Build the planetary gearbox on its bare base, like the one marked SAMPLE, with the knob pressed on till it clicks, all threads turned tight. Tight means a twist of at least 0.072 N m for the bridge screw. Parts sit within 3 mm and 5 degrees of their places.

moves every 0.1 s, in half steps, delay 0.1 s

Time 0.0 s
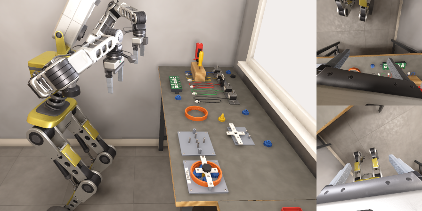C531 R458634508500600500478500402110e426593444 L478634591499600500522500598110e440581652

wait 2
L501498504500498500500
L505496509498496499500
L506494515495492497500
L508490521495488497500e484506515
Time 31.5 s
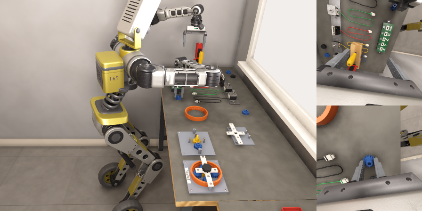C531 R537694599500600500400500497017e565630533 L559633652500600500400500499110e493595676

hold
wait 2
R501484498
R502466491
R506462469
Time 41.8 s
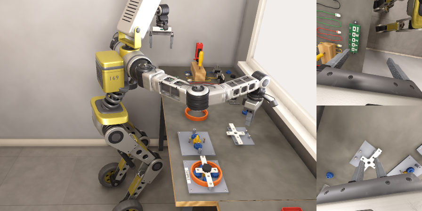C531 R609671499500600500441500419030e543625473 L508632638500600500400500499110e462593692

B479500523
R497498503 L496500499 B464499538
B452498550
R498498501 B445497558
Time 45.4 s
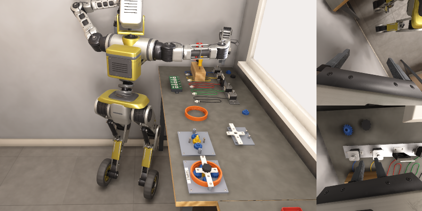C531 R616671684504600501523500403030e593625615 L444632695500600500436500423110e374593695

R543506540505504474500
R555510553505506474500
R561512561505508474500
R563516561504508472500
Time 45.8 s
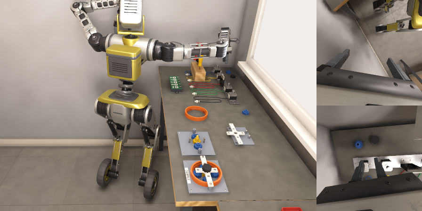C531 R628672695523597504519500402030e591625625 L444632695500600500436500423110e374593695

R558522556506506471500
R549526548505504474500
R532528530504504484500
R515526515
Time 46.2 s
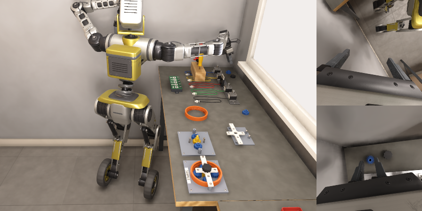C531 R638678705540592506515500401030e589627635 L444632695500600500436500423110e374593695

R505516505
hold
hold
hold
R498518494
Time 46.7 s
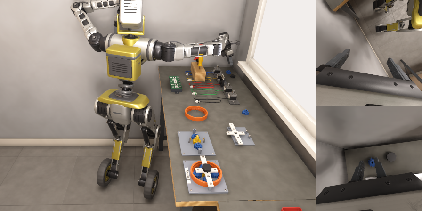C531 R638680706540591506515500401030e588628636 L444632695500600500436500423110e374593695

R497538490
R498550492
R499548496499500498500
R499538498
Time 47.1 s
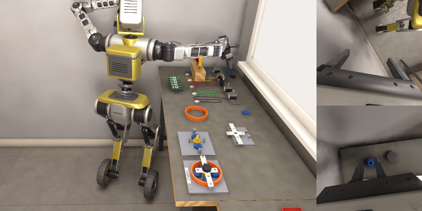C531 R638688704540591506515500401030e589631634 L444632695500600500436500423110e374593695

R500524500
R500512500
hold
hold
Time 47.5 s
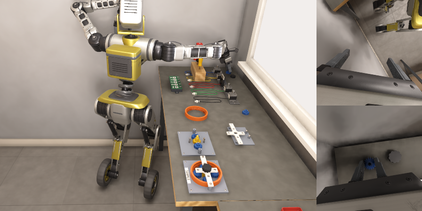C531 R638693704541591506515500401030e589633635 L444632695500600500436500423110e374593695

R500500500500500500470
hold
hold
hold
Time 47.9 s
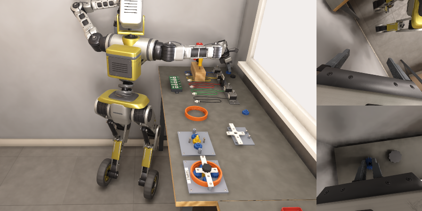C531 R638693704541591506515500401017e589633635 L444632695500600500436500423110e374593695

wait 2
R500478500
R498454501500498500500
R493430506500486500500
R485414513500472500500
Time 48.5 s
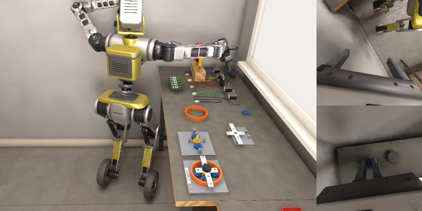C531 R638686704541591507517500401017e589630633 L444632695500600500436500423110e374593695

R473408522500458500500
R460412528498446501500
R447420534498438501500
R438426537500434500500
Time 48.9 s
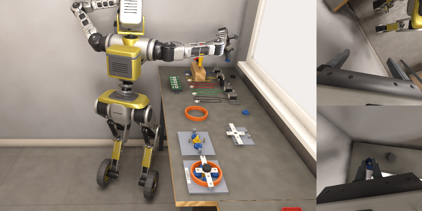C531 R630666710536591520551499414017e590624630 L444632695500600500436500423110e374593695

R429434537501436502500e498474501
R423442537501442502500
R414452535500448500500
R408460528500458500500
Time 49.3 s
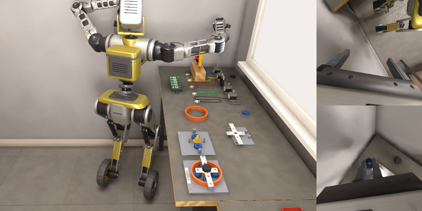C531 R614652718522591535584500446017e589619630 L444632695500600500436500423110e374593695

R405468523500470500500
R403474517500480500500
R400486508498494501500
R399494498500506500500
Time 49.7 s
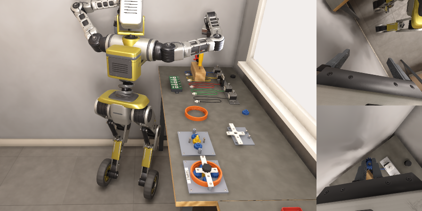C531 R593646722515591538594499465017e588617633 L444632695500600500436500423110e374593695

R401500489500518500500
R403508480501530502500
R406518469501542502500
R411524459501550502500
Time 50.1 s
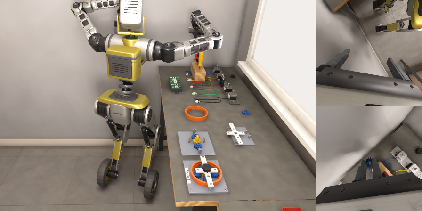C531 R570646719521591535586500449017e587616637 L444632695500600500436500423110e374593695

R419530450499558502500e484486532
R426538444498562501500
R432544438500564500500e481486535
R441552434501564502500e479478529
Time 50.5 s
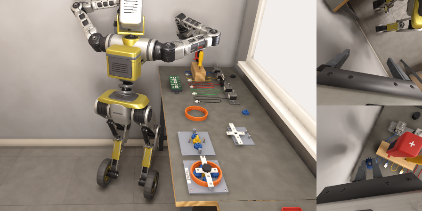C531 R553654708535591523556499417017e583613644 L444632695500600500436500423110e374593695

R455558436501558502500e481476522
R465560443501548502500e484480517
R479552464499532502500e489492513
R493538481499516502500
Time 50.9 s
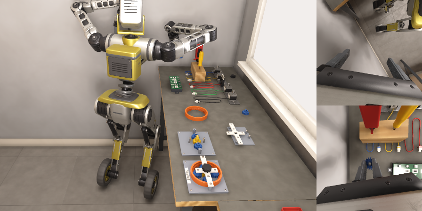C531 R543666694541591508520500402017e579609649 L444632695500600500436500423110e374593695

R498520494500506500500
R499506498
hold
hold
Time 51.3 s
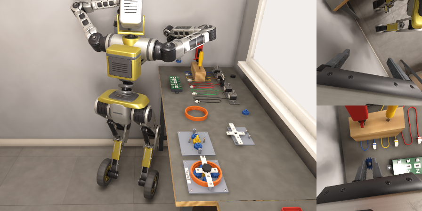C531 R543670693541591506515500401017e579610649 L444632695500600500436500423110e374593695

hold
B497500495
B491500487
B485500477
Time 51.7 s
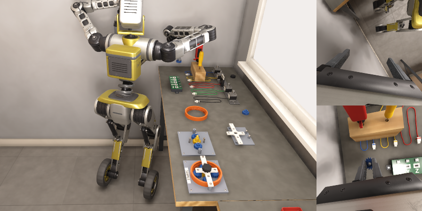C531 R544670690541591505513500401017e579610645 L445632694500600500435500424110e375593695

B480501468
R502500499 L502500499 B476501460
B471501452
B466502445
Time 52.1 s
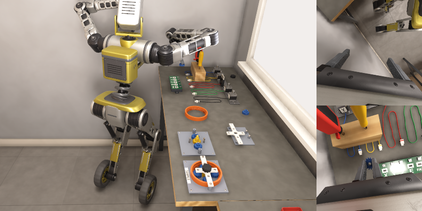C531 R549670670541591500501500400017e579610621 L451632686500600500426500432110e382593695

B462502438
B459502433
R499500498 B456503428
B454504425
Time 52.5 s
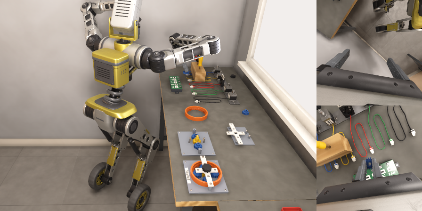C531 R552670633540591492481500402017e571610580 L459632669500600500414500449110e393593693

B453504423
L500500500 B452503421
B452503421
B453504422
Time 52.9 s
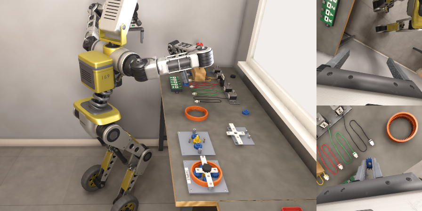C531 R545670591537591483457500410017e550610534 L464632648500600500404500471110e406592688

B454504424
B455503427
B458502432
B462502437
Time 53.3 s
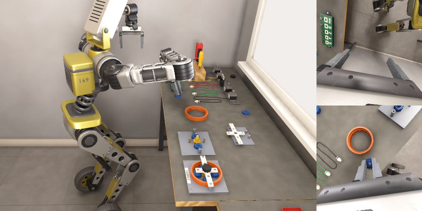C531 R529670555532591475438500421017e522610498 L464632628500600500400500494110e416592680

B465502443
B469502449
B474501457
L501500502 B479501466
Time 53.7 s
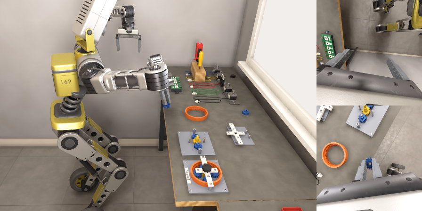C531 R514670531528591470426500432017e497610477 L461632615500600500401500510110e422592673

R502500501 B485500475
B490500483
R501500504 L501500502 B496500492
B503500494
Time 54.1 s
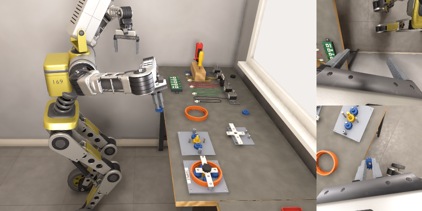C531 R507670524526591468423500437017e488610471 L459632610500600500401500516110e424593671

B512500486
B521499473
R503502497 B530499461
B538498450
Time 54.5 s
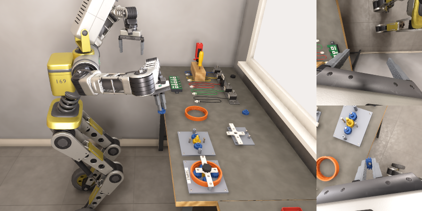C531 R513670518524591466418500443017e490610466 L472632608500600500403500523110e441593671

R501502498 L502502499 B544498442
B550497435
L501500498 B554497429
B556496426
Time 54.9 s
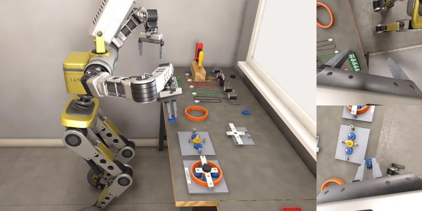C531 R526670499516591462408500460017e492610452 L503632595500600500409500542110e485593663

B557496425
B556496426
B554496429
B550496434
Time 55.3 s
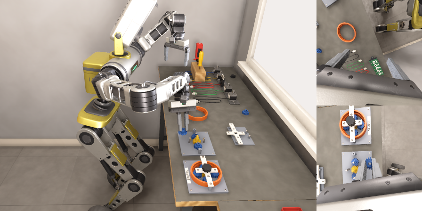C531 R535670475507591460402500482017e491610437 L534632573500600500421500561110e532592644

B544497441
B538498450
B530499460
B522500471
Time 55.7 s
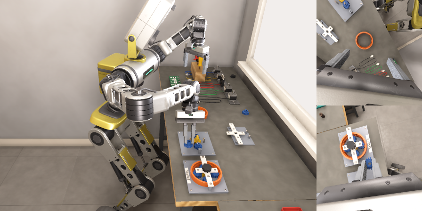C531 R537670456500591459400500498017e489610426 L553632554500600500432499573110e562592624

R499498502 L499500502 B513500483
R501498504 L499500504
hold
hold
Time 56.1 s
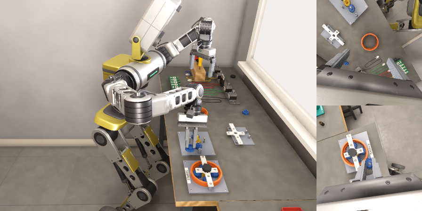C531 R538670453499591459400500501017e488610425 L556632551500600500434500575110e567593620

hold
hold
hold
R501500512500514500500
R501502527500530500500
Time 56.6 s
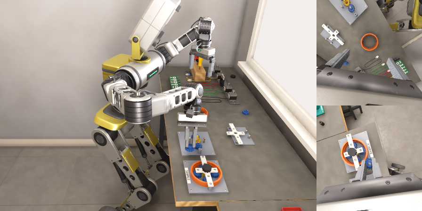C531 R538670454499591459400500503017e490610425 L556632551500600500434500575110e567593620

R504506543500548500500e549478532
R505506553502562499500e555476540
R506506559502566499500e555492538
R505510561500568500500e552504535
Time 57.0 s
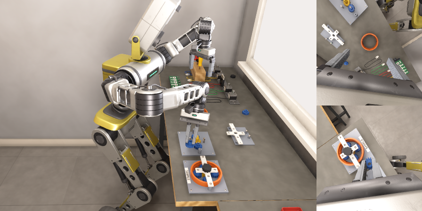C531 R539671464483591463409500541017e501607433 L556632551500600500434500575110e567593620

R505510561500570500500e545508533
R506510563499570498500e537510529
R506514563499570498500e532512524
R507518560500570500500e527512521
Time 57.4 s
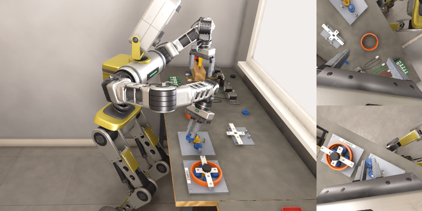C531 R540674478467591476443500582017e511609440 L556632551500600500434500575110e567593620

R506522559500566500500
R505528553500558500500
R504532536502540499500
R503532518502522499500
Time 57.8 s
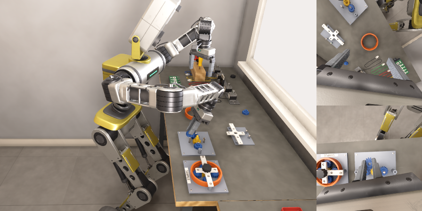C531 R541679490459591494486500599017e515613443 L556632551500600500434500575110e567593620

R502520506
R501508502499502498500
hold
hold
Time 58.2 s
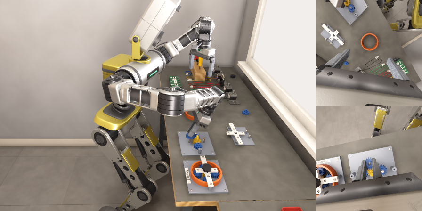C531 R541683491460591497492500600017e515615443 L556632551500600500434500575110e567593620

hold
R502500499500496500500
R502504499500492500500
R500508500
R500510500
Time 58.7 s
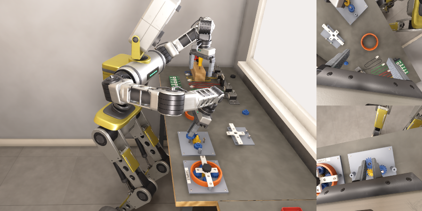C531 R542683491460591496489500599017e515615443 L556632551500600500434500575110e567593620

R500512500
R500512500
R498512501
R498510499
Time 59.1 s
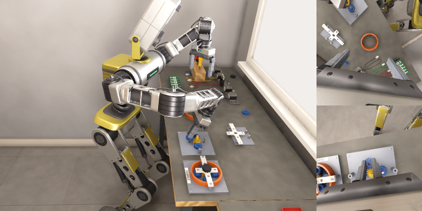C531 R542686491460591496489500599017e516616443 L556632551500600500434500575110e567593620

R499508498
R499508498
R499506498498496501500
R499504498498494501500
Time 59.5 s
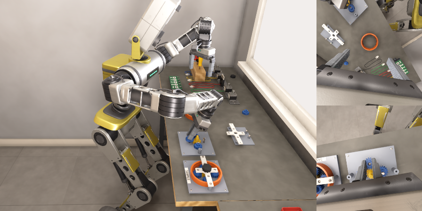C531 R542688491460592496488500599017e516617444 L556632551500600500434500575110e567593620

R498502501500502500500
R498504501500510500500
R500506500501506502500
R499510498501498502500
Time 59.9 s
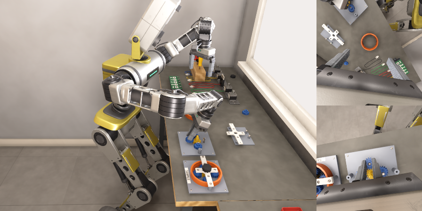C531 R542689491460592496491500600017e516618443 L556632551500600500434500575110e567593620

R500512500500496500500
R502512499
hold
hold
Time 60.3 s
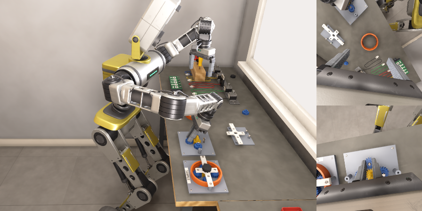C531 R542691491459591496489500599017e517619444 L556632551500600500434500575110e567593620

hold
R500500500500500500513
hold
hold
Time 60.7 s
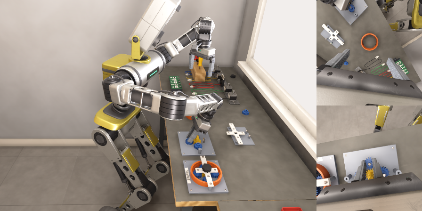C531 R542691491459591496489500599030e517619444 L556632551500600500434500575110e567593620

hold
R500490500 L509504502500502500460
R500470500 L526514505500506500460
R496450495500500494500 L548524509500512500460
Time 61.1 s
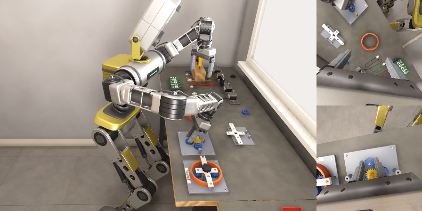C531 R542688491459591496489500599030e516618444 L558634551500600500436500577071e568594621

R490438488501500483500 L570536511500518500460
R477436471502500477500 L583542514500522500469
R461442451503500474500 L590546516499524498500
R448450436503500474500e389468432 L592548515499524498500e506532513
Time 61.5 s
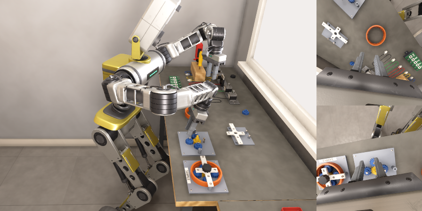C531 R537674485475597497489500599030e503609433 L576643554500600500449500586030e570604624

R442458427503500474500e376482436 L592548515502524499500
R441466425503500474500e365502441 L592548515502524499500
R441468423503500474500 L592550515499524498500
R439470424503500480500 L590552516499524498500
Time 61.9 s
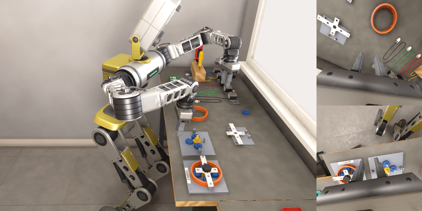C531 R524666468496600500489500599030e472609420 L596654558499600500465500594030e572609625

R438472422 L589552514499522498500
R438474422500500500500 L589554512499522498500
R439476426 L587556513499522498500
R446484436 L582560512499522498500
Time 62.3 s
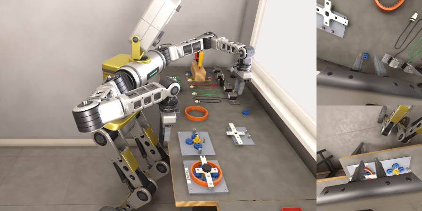C531 R510660452501600500489500599030e447618419 L616666562499600500482500598030e575615621

R462496455 L574564510499520498500
R478504473 L556562507500514500500
R490504488 L534548503499508498500
L515530500499504498500
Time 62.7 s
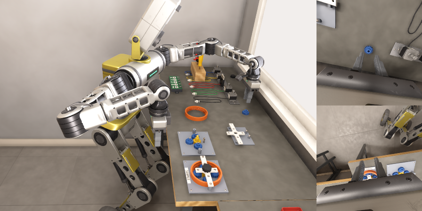C531 R504660445500600500489500599030e439622420 L628679564499600500493500600030e578621616

L504514499
hold
hold
hold
hold
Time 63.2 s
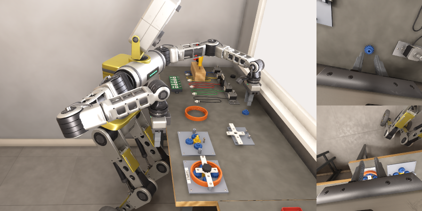C531 R504660445500600500489500599030e439622420 L628681564500600500493500600030e579622615

L502518501
L504540501
L504550501
L502548499
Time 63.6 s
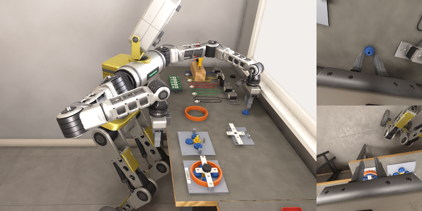C531 R504660445500600500489500599030e439622420 L629688564500600500493500600030e579624615

L500538500
L500524500e498502501
L500512500
hold
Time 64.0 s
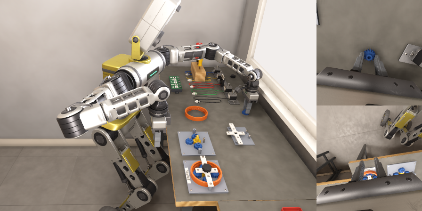C531 R504660445500600500489500599030e439622420 L629694564500600500493500600030e579626614

hold
L501500502500500500470
hold
L500500500
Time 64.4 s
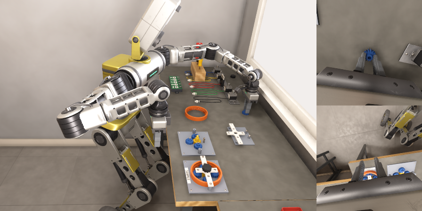C531 R504660445500600500489500599030e439622420 L629694564500600500493500600017e579626614

hold
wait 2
L498482499
L492466494
L477462477
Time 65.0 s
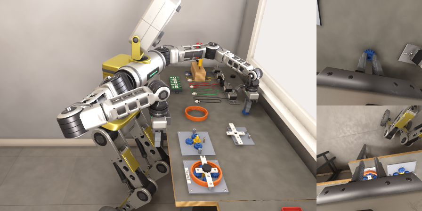C531 R504660445500600500489500599030e439622420 L628690563500600500493500600017e579625615

L459468458500498500500
L444474441500496500500
L433478432
L429484427500498500500
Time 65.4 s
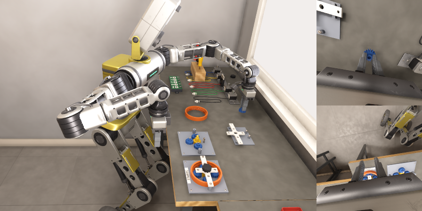C531 R504660445500600500489500599030e439622420 L617684551500600500491500600017e580622612

L429486427498496501500e508484464
L429490427
L429492427500498500500
L429492427500496500500
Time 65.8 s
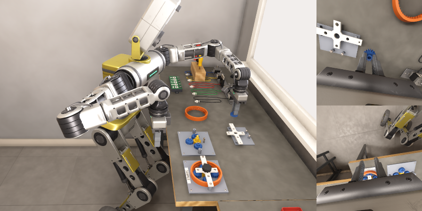C531 R504660445500600500489500599030e439622420 L601682535501600500489500599017e581619604

L430492429
L429492427499498502500
L429494427499498502500e500488435
L427496427500496500500
